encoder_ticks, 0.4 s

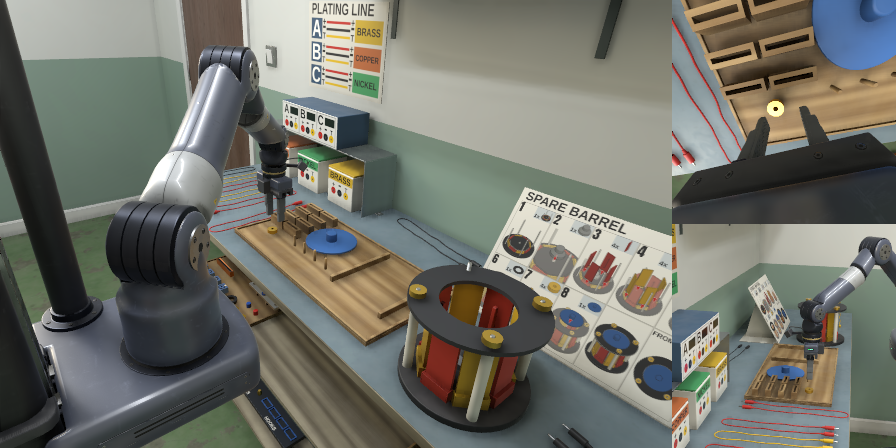R joints -44 63 57 0 60 40, 483 412 78, 0 0 -100, 8 -100 0, 45. Torso joints 569. Base. Camera -73 -557 605, 56 70 -45, 79 -61 4
1547,2765,2694,2051,2730,2498,45,569,0,0,2048

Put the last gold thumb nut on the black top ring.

1533,2810,2662,2052,2710,2482,45,569,0,0,2048
